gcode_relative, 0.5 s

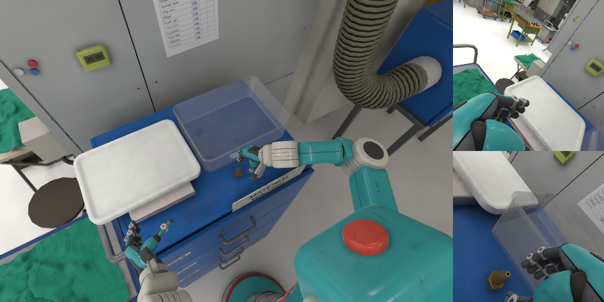R 380 -125 76, 2 14 -99, 100 1 2, 29, tips 10 14 82, 14 51 83, 3 53 83, -8 54 80, -18 55 72. L 345 162 237, 64 -71 -29, -61 -70 37, 63, tips 10 8 81, 14 -69 82, 3 -70 83, -8 -70 80, -19 -69 68. Camera 169 144 707, 38 -35 -86, -64 -77 3

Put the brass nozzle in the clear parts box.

T1 G91 G1 X7.9 Y4.6 Z-30.7 A0.4 B-2.1 C-16.1 S35.6
T2 G91 G1 X0.1 Y0.3 Z-0.1
